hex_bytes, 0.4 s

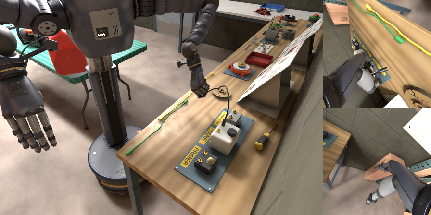R -294 355 350, 0 100 0, 56 0 -83, 96, tips 15 -12 123, 21 106 124, 4 106 125, -13 107 122, -28 104 102. L 221 545 766, 75 66 -9, 43 -38 82, 0, tips 18 -36 106, 19 -52 108, 7 -44 67, -10 -41 60, -21 -40 54. Base. Camera 626, 0 63 77, 100 0 0

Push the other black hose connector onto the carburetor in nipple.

8008008008008008000008008008008008008008008008008008008008008008006127B07F587A6DD712FED8057DD7ED80E82D7EA8008007DB8037F77EB7FA7F27E7800800800
